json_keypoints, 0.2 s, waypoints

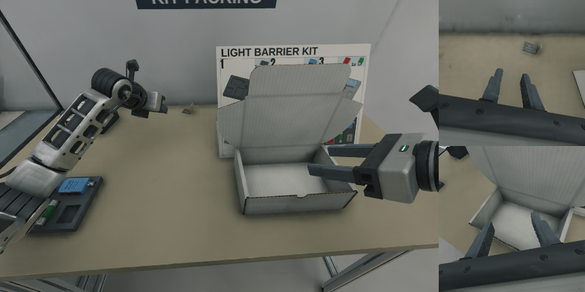R 389 -138 148, 53 63 -57, 77 -64 0, 63. L 613 303 78, 72 -3 -69, -5 -100 0, 31. Base. Head 10 42. Camera 122 14 395, 73 13 -67, 17 -98 0
{"right": {"points": [325.7, -213.3, 216.8, 357.0, -111.4, 147.8, 420.7, -164.5, 148.2]}, "left": {"points": [526.7, 306.8, 160.6, 612.0, 277.4, 77.5, 614.4, 328.4, 77.6]}, "base": [0.0, 0.0, 0.000], "head": [0.174, 0.733]}

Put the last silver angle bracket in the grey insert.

{"right": {"points": [325.7, -213.3, 216.8, 357.3, -111.7, 147.8, 420.3, -164.2, 148.1]}, "left": {"points": [572.9, 277.2, 159.6, 658.0, 246.3, 76.8, 661.0, 297.3, 76.6]}}
